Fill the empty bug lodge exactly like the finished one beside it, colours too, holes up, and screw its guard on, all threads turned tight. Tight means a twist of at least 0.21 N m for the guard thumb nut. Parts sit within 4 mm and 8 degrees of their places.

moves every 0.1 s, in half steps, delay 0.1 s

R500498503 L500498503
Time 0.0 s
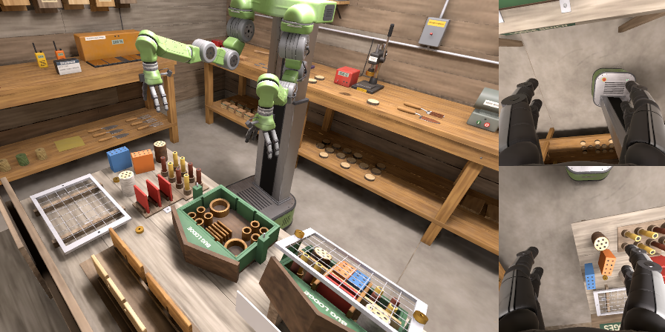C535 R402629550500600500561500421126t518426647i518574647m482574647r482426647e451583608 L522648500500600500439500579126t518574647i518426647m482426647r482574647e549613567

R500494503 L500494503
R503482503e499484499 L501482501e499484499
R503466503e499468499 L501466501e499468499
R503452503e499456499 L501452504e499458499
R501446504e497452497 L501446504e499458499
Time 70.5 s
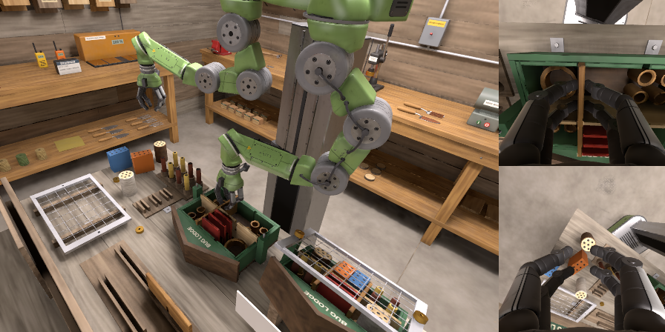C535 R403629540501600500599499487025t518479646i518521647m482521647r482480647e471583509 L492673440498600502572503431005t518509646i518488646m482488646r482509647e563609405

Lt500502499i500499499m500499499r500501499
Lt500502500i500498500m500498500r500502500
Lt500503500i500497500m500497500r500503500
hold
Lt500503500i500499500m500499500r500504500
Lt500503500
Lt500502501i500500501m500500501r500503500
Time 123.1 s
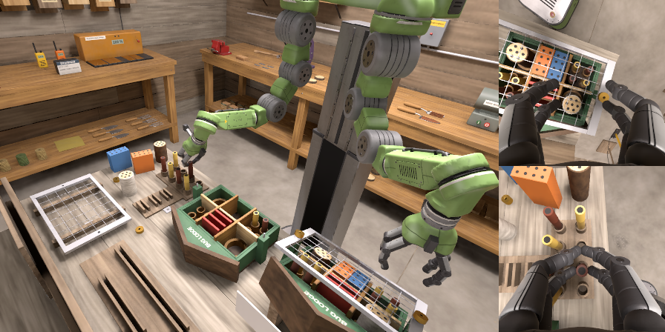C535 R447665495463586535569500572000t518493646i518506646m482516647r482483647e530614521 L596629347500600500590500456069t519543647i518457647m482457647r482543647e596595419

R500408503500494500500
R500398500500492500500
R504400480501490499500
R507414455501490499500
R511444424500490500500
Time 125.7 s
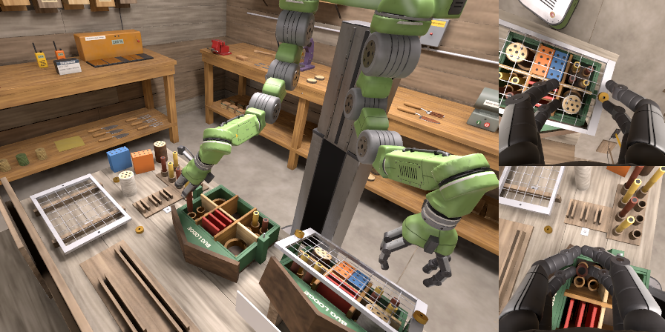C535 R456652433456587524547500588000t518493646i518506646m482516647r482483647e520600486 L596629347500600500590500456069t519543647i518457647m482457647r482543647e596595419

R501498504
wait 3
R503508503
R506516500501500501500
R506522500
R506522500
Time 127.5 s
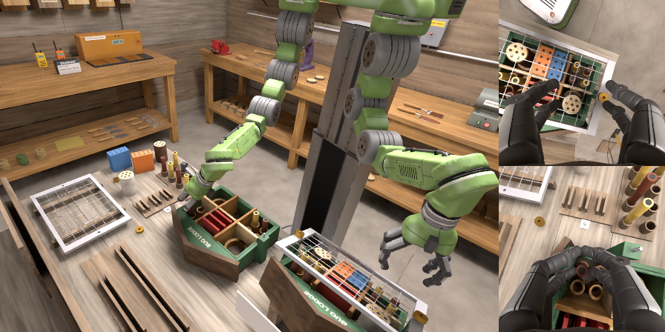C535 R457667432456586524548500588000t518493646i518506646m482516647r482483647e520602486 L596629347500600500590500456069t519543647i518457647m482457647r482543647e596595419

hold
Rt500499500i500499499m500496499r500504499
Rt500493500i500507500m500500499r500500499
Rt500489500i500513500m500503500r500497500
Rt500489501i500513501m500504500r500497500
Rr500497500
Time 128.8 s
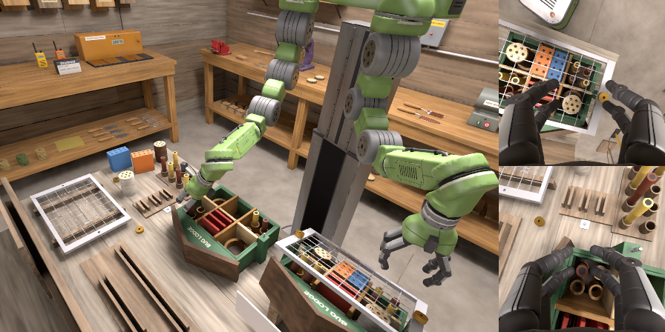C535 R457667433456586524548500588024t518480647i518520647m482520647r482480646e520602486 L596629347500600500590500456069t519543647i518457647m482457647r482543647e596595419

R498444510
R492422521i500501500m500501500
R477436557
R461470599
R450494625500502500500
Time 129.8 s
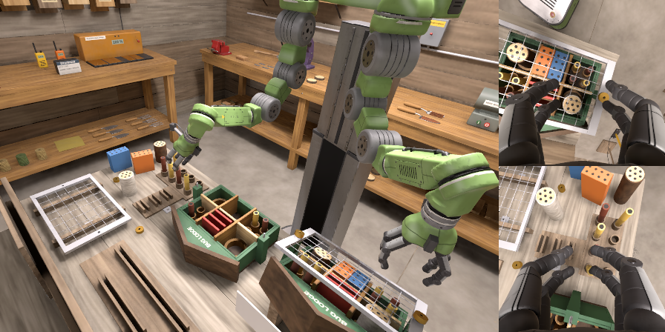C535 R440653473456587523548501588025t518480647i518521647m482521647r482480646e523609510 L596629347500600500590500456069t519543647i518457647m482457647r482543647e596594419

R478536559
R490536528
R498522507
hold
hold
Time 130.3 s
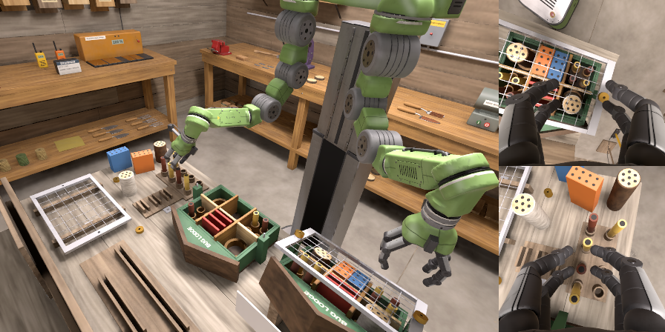C535 R436661483456587524548500588025t518480647i518521647m482521647r482480646e524612516 L596629347500600500590500456069t519543647i518457647m482457647r482543647e596595419

hold
hold
R500512503
R500526500
R500532500499500499500
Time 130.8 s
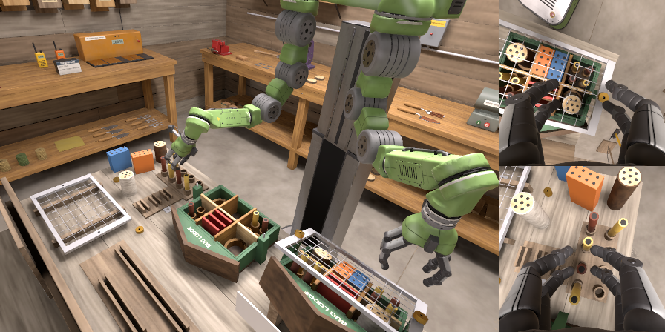C535 R436662483456586524548500588025t518480647i518521647m482521647r482480646e524612516 L596629347500600500590500456069t519543647i518457647m482457647r482543647e596595419

R500530500
R500516503
R501504501
hold
Rt500504500i500497500m500497500r500502500
Rt500506500i500494500m500495500r500504500
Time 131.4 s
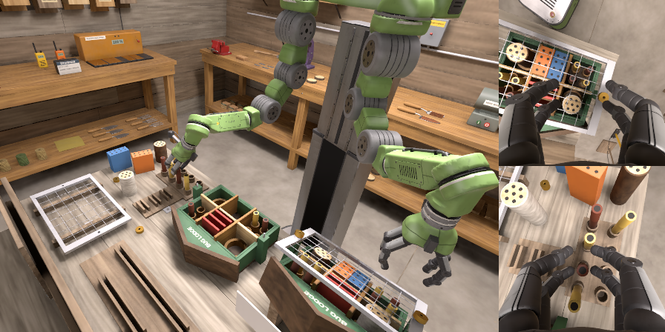C535 R436667483456587524548500588025t518480647i518521647m482521647r482480646e524613516 L596629347500600500590500456069t519543647i518457647m482457647r482543647e596595419

R500500503t500506500m500495500r500505500
Rt500506500i500494500m500495500r500505500
Rt500506500i500494500m500495500r500505500
Rt500506500i500494500m500499500r500499500
Rt500506500i500494500r500499500
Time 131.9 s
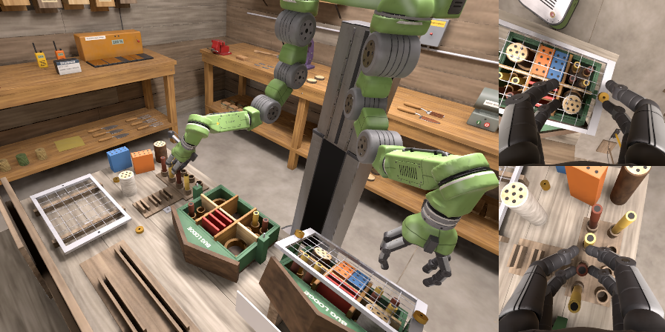C535 R436667483456587524548500588007t518490647i518512647m482516647r482484647e524613516 L596629347500600500590500456069t519543647i518457647m482457647r482543647e596595419

Rt500505499i500494499m500500499
Rt500502499i500496499m500498499r500502499
Rt500503498i500495498m500492498r500507498
Rt500506497i500491495m500488496r500512496
Rt500504499i500495498m500493498r500507498
Rt500503499i500497498m500494498r500506498
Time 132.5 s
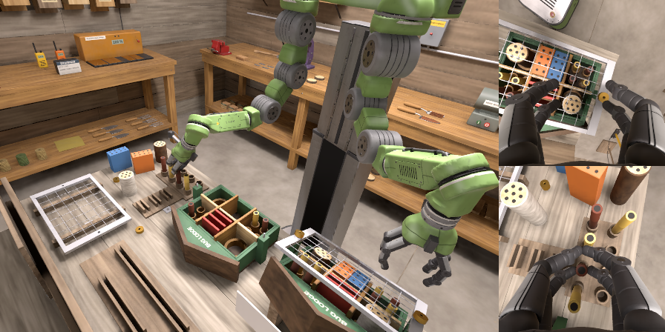C535 R436667483456587524548500588000t518495646i518507646m482515647r482484647e524613516 L596629347500600500590500456069t519543647i518457647m482457647r482543647e596595419

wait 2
R501486501t500502499
R501468501
R500444503
R501426504
R501406501501500501500
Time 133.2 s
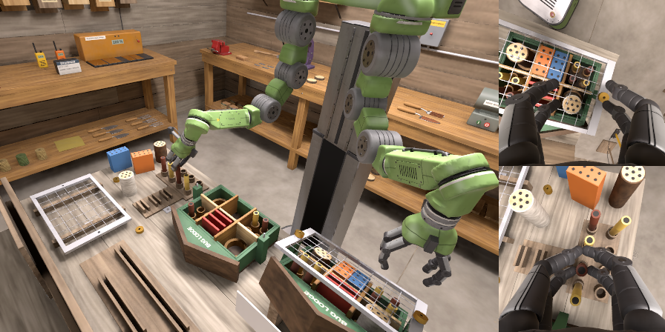C535 R436661483456587523548501588000t518495646i518508646m482515647r482484647e524612516 L596629347500600500590500456069t519543647i518457647m482457647r482543647e596595419

R503398497
R512400481
R523416457
R535446429
R545476410
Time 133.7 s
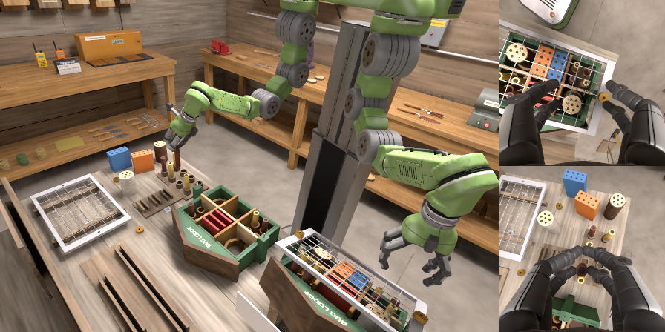C535 R438637478455586524548501588000t518495646i518508646m482515647r482484647e522605512 L596629348500600500590500456069t519543647i518457647m482457647r482543647e596595419

R551494401
R551500401
R549500403
R550500404499500499500
R550498404
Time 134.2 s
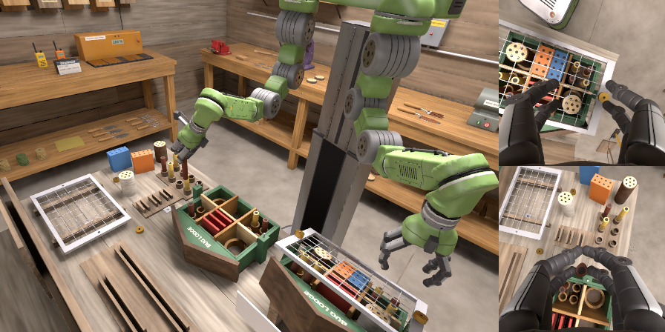C535 R451634452455586525548500588000t518495646i518508646m482515647r482484647e521600498 L596629347500600500590500456069t519543647i518457647m482457647r482543647e596595419

R549502406
R544518413
R538540426
R523564457
R509576486
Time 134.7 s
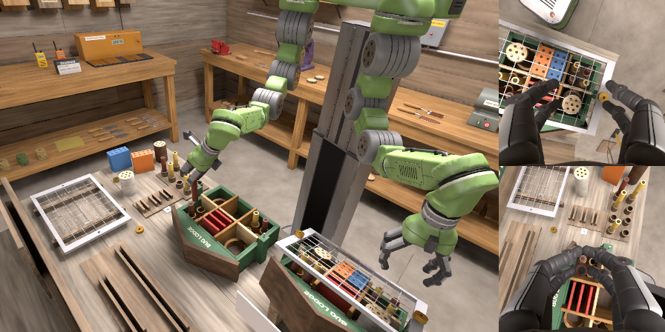C535 R463638428456586525548499587000t518495646i518508646m482515647r482484647e522594482 L596629347500600500590500456069t519543647i518457647m482457647r482543647e596595419

R501564501
R500542506
R500520506
hold
hold
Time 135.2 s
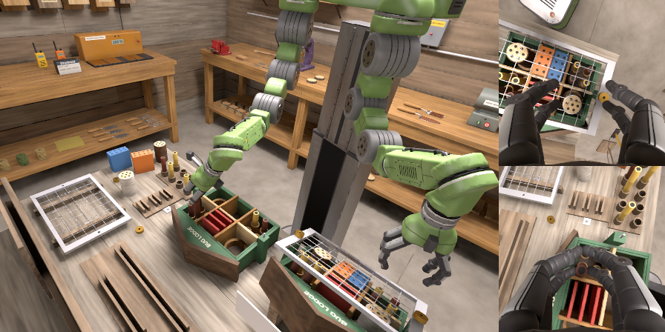C535 R464652426456586524548500588000t518495646i518508646m482515647r482484647e522598481 L596629348500600500590500456069t519543647i518457647m482457647r482543647e596595419

hold
hold
hold
R503508503
R506518503
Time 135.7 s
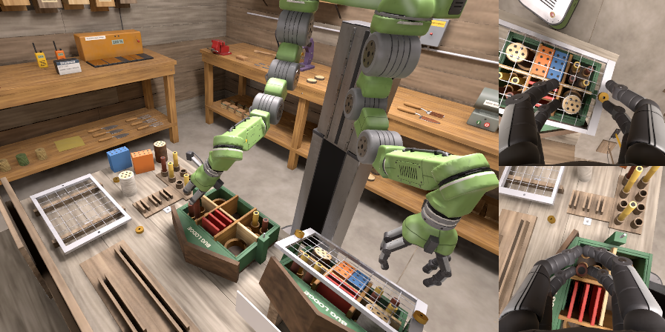C535 R464652425456586524548500588000t518495646i518508646m482515647r482484647e522598482 L596629347500600500590500456069t519543647i518457647m482457647r482543647e596595419

R507524505497500500500
R506522503
R504522502
R501524501
R500532503
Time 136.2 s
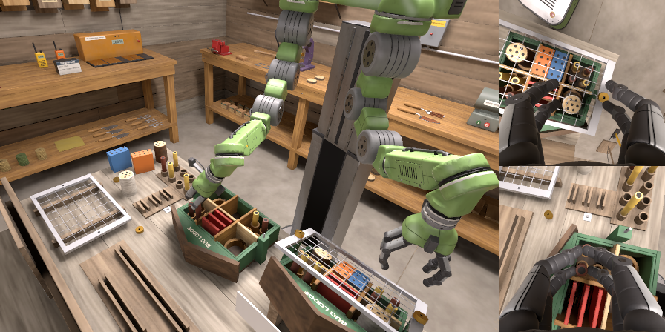C535 R465659425456587523548501588000t518495646i518508646m482515647r482484647e523600482 L596629347500600500590500456069t519543647i518457647m482457647r482543647e596595419

R501540504
R503534503
R501522501
R500510503
hold
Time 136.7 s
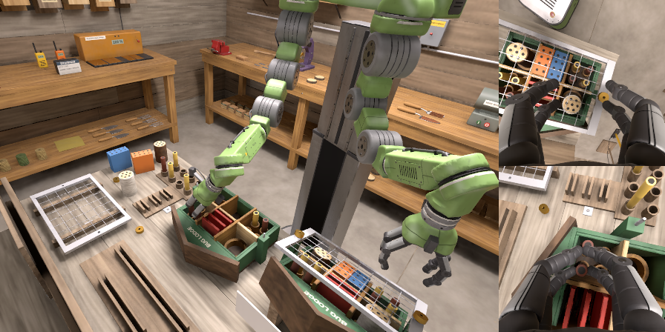C535 R465667425456587523548501588000t518495646i518508646m482515647r482484647e523601481 L596629347500600500590500456069t519543647i518457647m482457647r482543647e596595419

hold
Rt500501499i500497499
Rt500497500i500501500m500497499r500503499
Rt500490500i500508500m500502499r500499499
Rt500487501i500512501m500505500r500497500
Rt500489500r500497500
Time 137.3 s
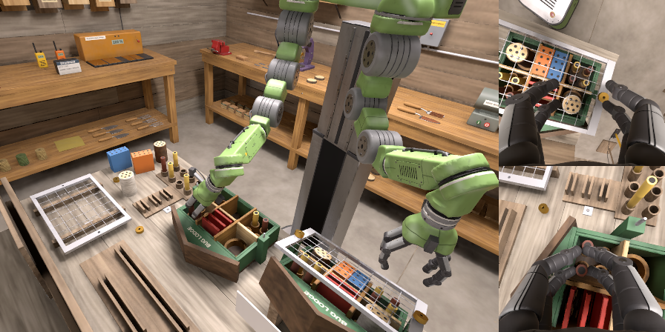C535 R465667425456587523548501588003t518491646i518509646m482516647r482483647e523601481 L596629347500600500590500456069t519543647i518457647m482457647r482543647e596595419

Rt500494500
hold
hold
hold
hold
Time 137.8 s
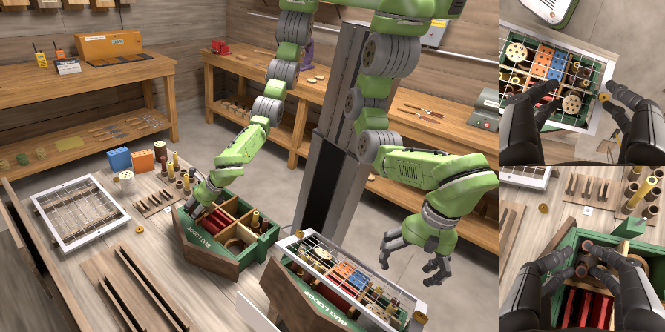C535 R465667425456587523548501588024t518480647i518520647m482520647r482480647e523601482 L596629347500600500590500456069t519543647i518457647m482457647r482543647e596595419

R501496501
R501484501
R500468503
R497440511
R491422525t500499500i500501500m500501500r500499500
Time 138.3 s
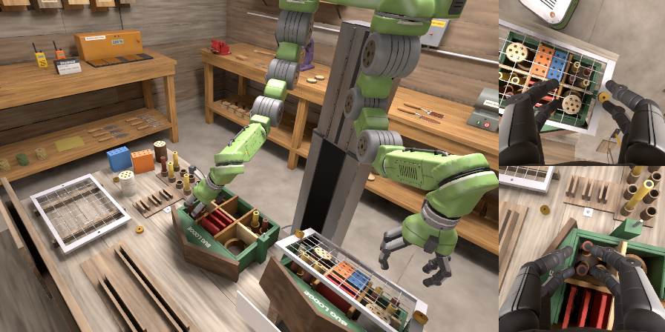C535 R465664425456587523548501588024t518480647i518520647m482520647r482480647e523601482 L596629347500600500590500456069t519543647i518457647m482457647r482543647e596595419

R475442564
R456474603
R447494623503500500500
R446498627
R447500623
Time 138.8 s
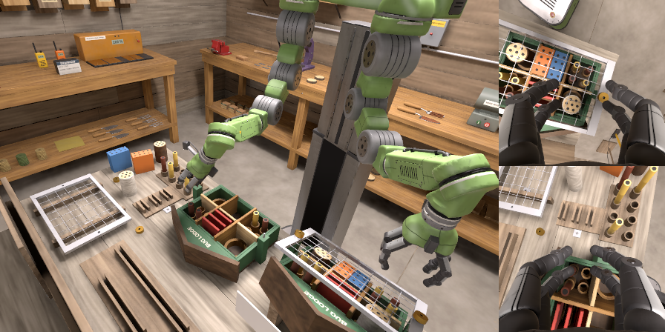C535 R457652444456587522548501588026t518479647i518520647m482521647r482479647e523606496 L597629347500600500590500456069t519543647i518457647m482457647r482543647e596594419

R447500623
R447500623
R447500623
R447500623
R449500624
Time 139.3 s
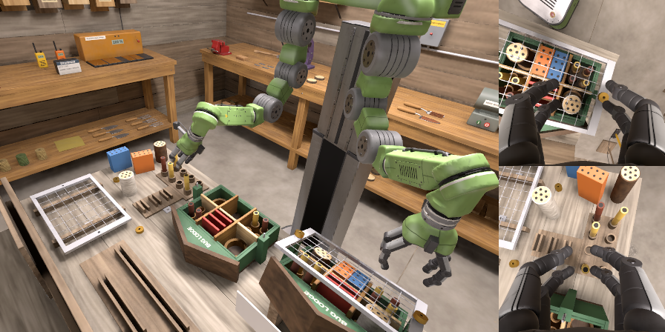C535 R443653476456587523548501588026t518479647i518520647m482521647r482479647e525611514 L596629347500600500590500456069t519543647i518457647m482457647r482543647e596595419

R447498623
R449500618
R456516603503500500500
R466532584
R480536549
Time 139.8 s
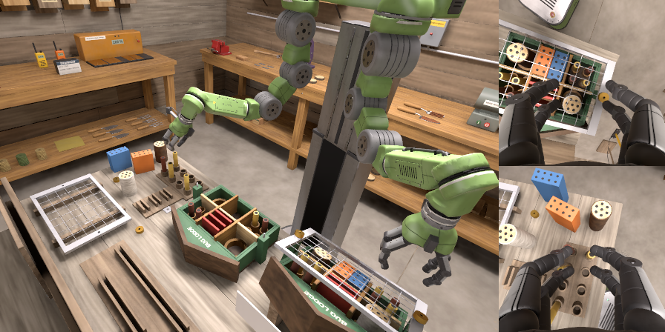C535 R429654507456587523548500588026t518479647i518521647m482521647r482479647e526613524 L596629348500600500590500456069t519543647i518457647m482457647r482543647e596595419

R494532520
R501520504
hold
hold
hold
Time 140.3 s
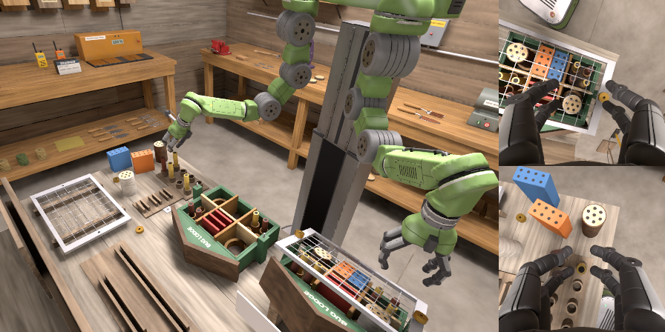C535 R426661513456587524548500588026t518479647i518521647m482521647r482479647e526614525 L596629347500600500590500456069t519543647i518457647m482457647r482543647e596595419

hold
hold
R500500500
hold
R501500499
hold
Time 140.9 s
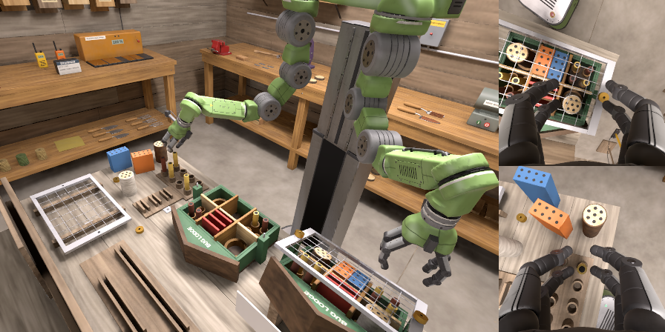C535 R426661513456587524548500588026t518479647i518521647m482521647r482479647e526614525 L596629347500600500590500456069t519543647i518457647m482457647r482543647e596595419

R501500501
hold
R500502503
R500512503
R501524501
R501530501
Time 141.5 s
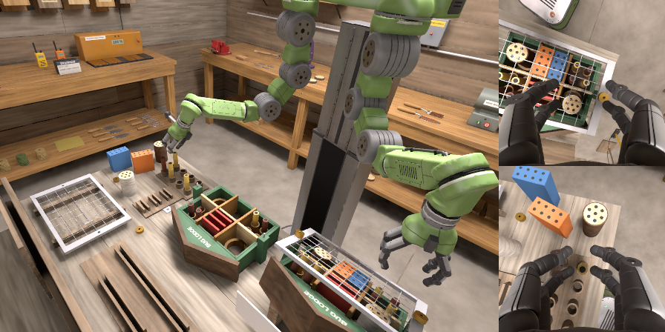C535 R426663513456587524548500588026t518479647i518521647m482521647r482479647e526615525 L596629347500600500590500456069t519543647i518457647m482457647r482543647e596595419

R501530501499500501500
R503518503
hold
R501500501
Rt500503500i500496500m500497500r500503500
Rt500505500i500494500m500495500r500505500
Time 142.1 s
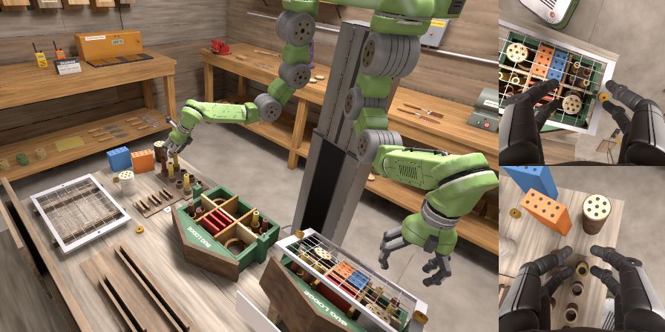C535 R426668513456586524548500588026t518479647i518521647m482521647r482479647e526616525 L596629347500600500590500456069t519543647i518457647m482457647r482543647e596595419

Rt500505500m500495500r500505500
Rt500505500i500494500m500495500r500505500
Rt500505500i500494500m500498500r500505500
Rt500505500i500494500m500499500r500500499
Rt500505500i500494499r500500499
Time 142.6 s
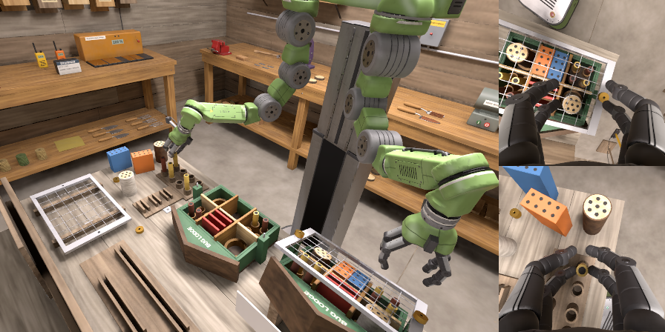C535 R426668513456586524548500588011t518486647i518513647m482517647r482484647e526616525 L596629347500600500590500456069t519543647i518457647m482457647r482543647e596595419

Rt500505500i500494499m500499499
Rt500505500i500495500
Rt500505500
Rt500502498i500496498m500494498r500505498
Rt500502498m500493498
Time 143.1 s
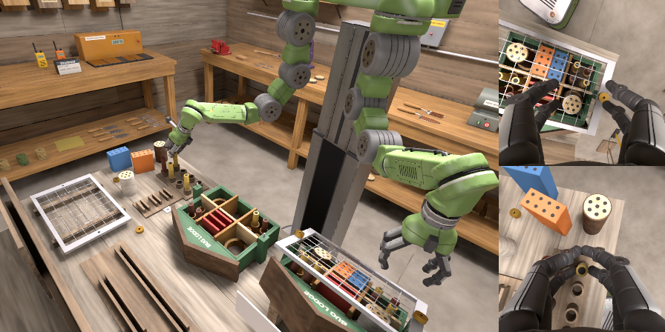C535 R426668513456587524548500588000t518493647i518507647m482517647r482483647e526616525 L596629347500600500590500456069t519543647i518457647m482457647r482543647e596595419

hold
Rr500505499
hold
hold
hold
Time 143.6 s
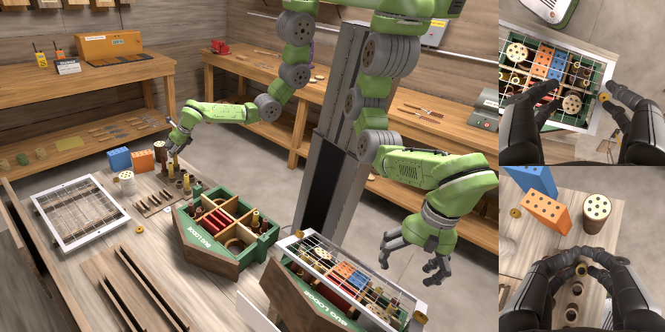C535 R426668513456586524548500588000t518493646i518506646m482515646r482483647e526616525 L596629347500600500590500456069t519543647i518457647m482457647r482543647e596595419

R501486501
R501470501
R501450501
R501430501500496500500
R500410500500492500500
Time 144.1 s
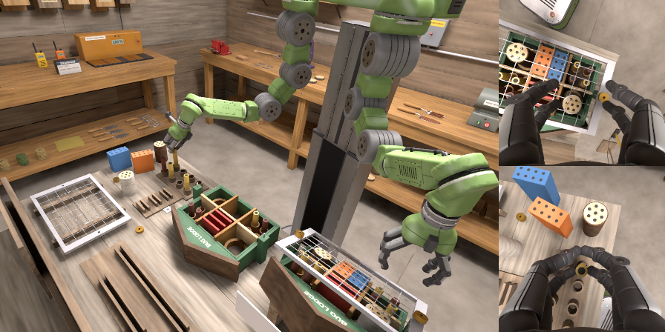C535 R427660513456586523547500588000t518493646i518506646m482515646r482483647e526615525 L596629347500600500590500456069t519543647i518457647m482457647r482543647e596595419

R501402499501488499500
R508400485501484499500
R518410467500484500500
R533440439500484500500
R544472418500484500500
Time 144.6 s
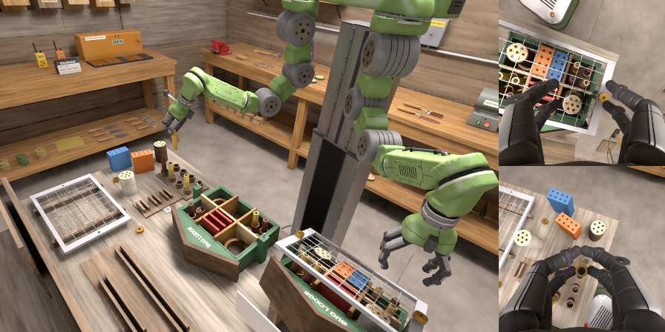C535 R429636507453586518536500593000t518493646i518506646m482515646r482483647e525610524 L596629348500600500590500456069t519543647i518457647m482457647r482543647e596595419

R549490408500484500500
R550498407500486500500
R550500407499486499500
R550500407499484499500
R550498407499482499500
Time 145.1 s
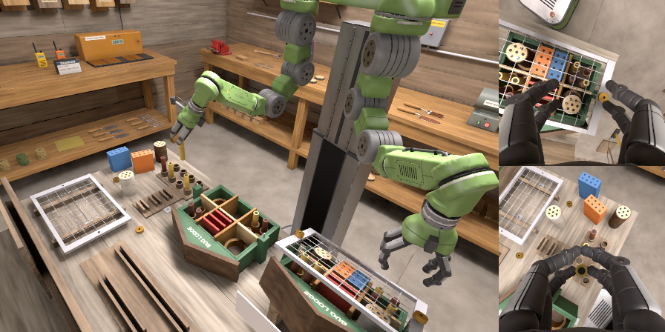C535 R442634482451586512522500597000t518493646i518506646m482515646r482483647e529609520 L596629347500600500590500456069t519543647i518457647m482457647r482543647e596595419

R550500407499484499500
R550500407499484499500
R550500407500484500500
R550500407499484499500
R550502410499484499500
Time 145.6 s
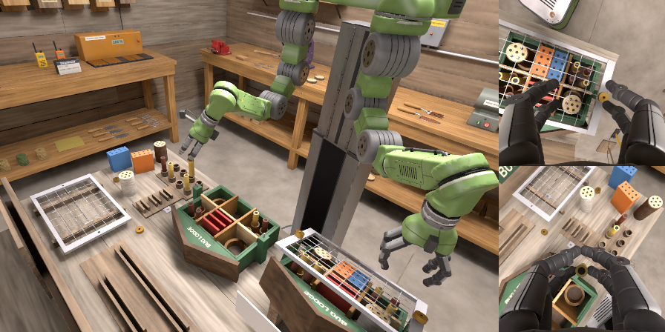C535 R455634456450586505508499600000t518493646i518506646m482515646r482483647e529607513 L596629347500600500590500456069t519543647i518457647m482457647r482543647e596595419

R546518420497486500500
R537542433497488500500
R521562461
R509572486
R501562501
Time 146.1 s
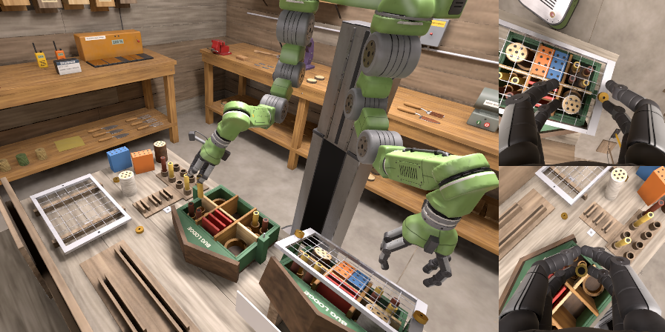C535 R465644438450586500498499600000t518493646i518506646m482515646r482483647e530608505 L597629347500600500590500456069t519543647i518457647m482457647r482543647e596595419

R500540506
R500518506
hold
hold
hold
hold
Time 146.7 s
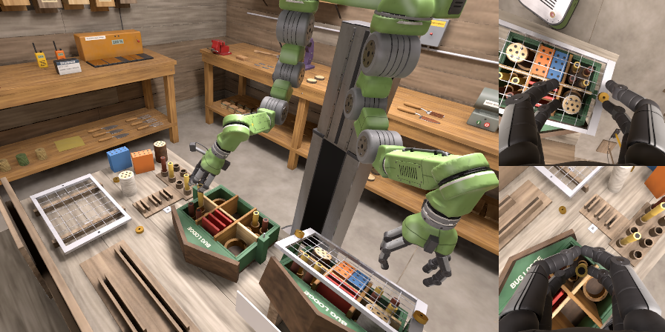C535 R465652438450586499498500600000t518493646i518506646m482515646r482483647e531611507 L596629347500600500590500456069t519543647i518457647m482457647r482543647e596595419

hold
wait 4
R501508504
R500516506497500500500
R500522506
R500524506497500500500
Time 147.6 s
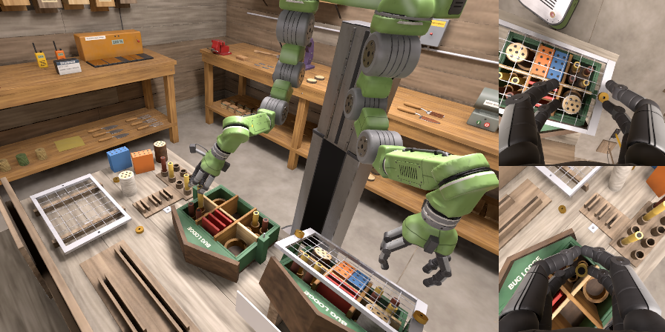C535 R464654439450586498498501600000t518493646i518506646m482515646r482483647e531611507 L596629347500600500590500456069t519543647i518457647m482457647r482543647e596595419

R500524503
R500524503
R503532503
R501538501
R501534501
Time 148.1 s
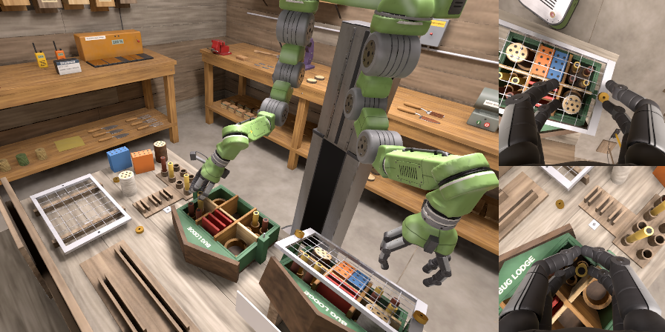C535 R464662439450586498498502600000t518493646i518506646m482515646r482483647e532613508 L596629347500600500590500456069t519543647i518457647m482457647r482543647e596595419

R501524504
R501512504
R500502503
hold
hold
Rt500501500i500498499m500496499r500504499
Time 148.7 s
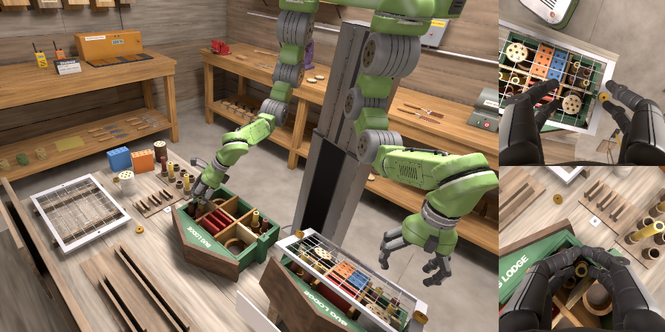C535 R464666439450586498498502600000t518493646i518506646m482515646r482483647e532614509 L596629347500600500590500456069t519543647i518457647m482457647r482543647e596595419

Rt500495500i500505500m500499499r500501499
Rt500490500i500512500m500503500r500498500
Rt500488500i500514500m500505500r500497500
Rr500497500
hold
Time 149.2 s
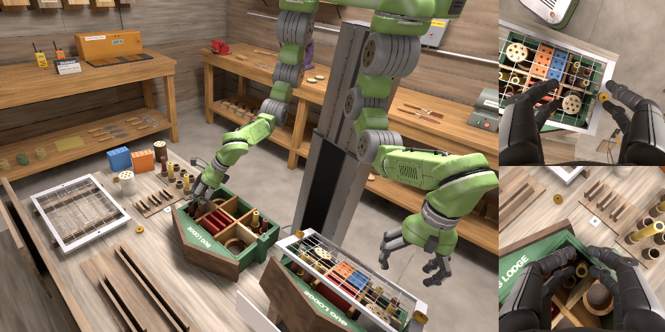C535 R464666439450586498498502600019t518482646i518517646m482519647r482481647e532614509 L596629347500600500590500456069t519543647i518457647m482457647r482543647e596595419

Rt500499500m500501500r500499500
hold
hold
hold
R500492503
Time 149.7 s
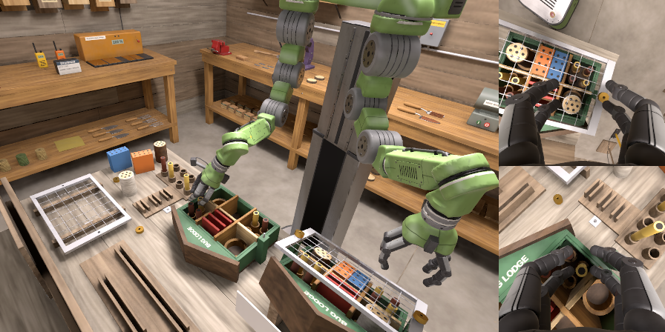C535 R464666439450586498498502600025t518480646i518520646m482520647r482480647e532614509 L596629347500600500590500456069t519543647i518457647m482457647r482543647e596595419

R500478503
R500456506
R495430513
R482432539m500501500r500499500
R457458578
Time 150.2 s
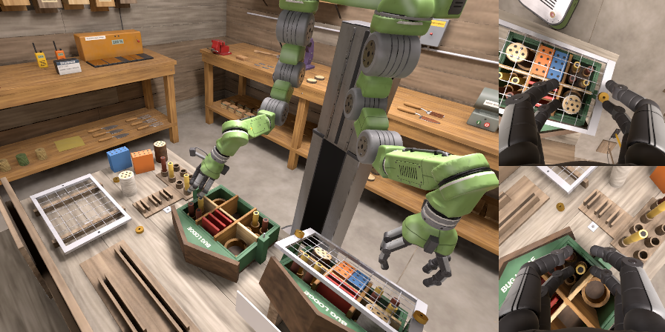C535 R463655440450586497498502600025t518480646i518520646m482520647r482480647e532612509 L596629347500600500590500456069t519543647i518457647m482457647r482543647e596595419

R441486607503500500500
R436498616
R442510605
R453524587
R468534560
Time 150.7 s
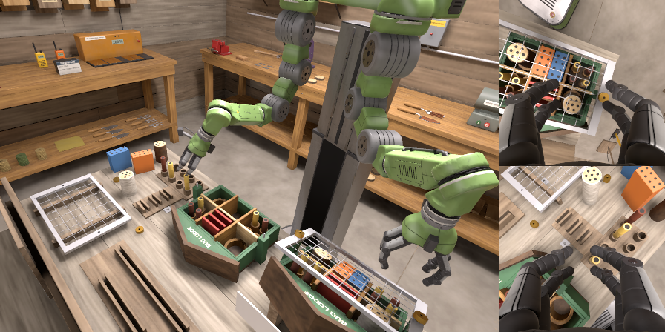C535 R449654467450587498498501600025t518480646i518520646m482521647r482479647e533614521 L596629348500600500590500456069t519543647i518457647m482457647r482543647e596595419

R486536529
R497526508501500501500
R500512503
hold
R503498503500500500500
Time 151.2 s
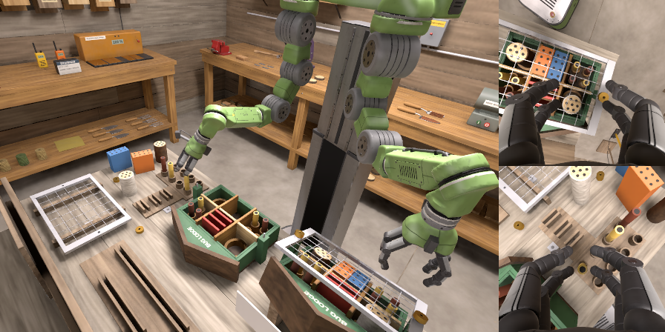C535 R445661472450586498498501600025t518480646i518520646m482521647r482479647e535615524 L596629347500600500590500456069t519543647i518457647m482457647r482543647e596595419

hold
hold
hold
R499514501
R500526503
R501532501
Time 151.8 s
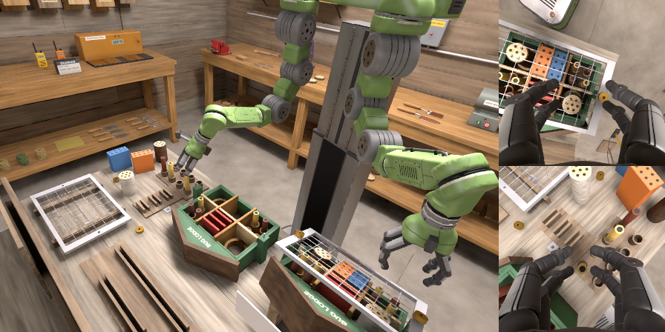C535 R445661472450586498498500600025t518480646i518520646m482521647r482479647e535616524 L596629347500600500590500456069t519543647i518457647m482457647r482543647e596595419

R501530501501500499500
R501518501
hold
hold
R501500504t500502500i500498500m500497500r500503500
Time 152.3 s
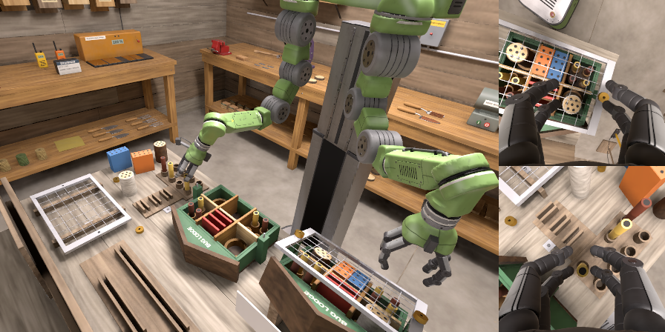C535 R446667472450587499498500600025t518480646i518520646m482521647r482479647e534616523 L596629347500600500590500456069t519543647i518457647m482457647r482543647e596595419

Rt500504500i500496500m500495500r500505500
Rt500504500m500495500r500505500
Rt500504500i500496500m500495500r500505500
Rt500504500i500496500m500495500r500505500
Rt500504501i500496501m500499500r500501500
Rt500504500i500496500m500500499r500500499
